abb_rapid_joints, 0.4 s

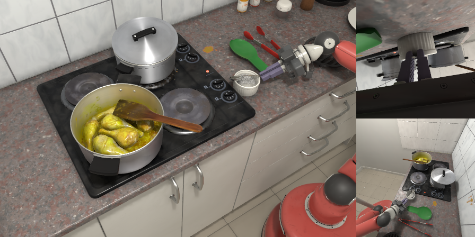R joints -49 -40 -55 94 3 59 -41, 421 -188 948, 78 37 -50, -42 91 0, 8. Torso joints 183. Camera 516 722 1785, 14 -61 -78, -97 -23 0
MoveAbsJ [-48.7,-39.6,-55.4,94.2,2.9,59.1,-40.9], vmax, fine, tool0;
g_MoveTo 8.0;
Set_torso [182.9];

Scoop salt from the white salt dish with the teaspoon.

MoveAbsJ [-44.9,-36.9,-51.3,92.1,0.8,60.2,-36.8], vmax, fine, tool0;
g_MoveTo 0.4;
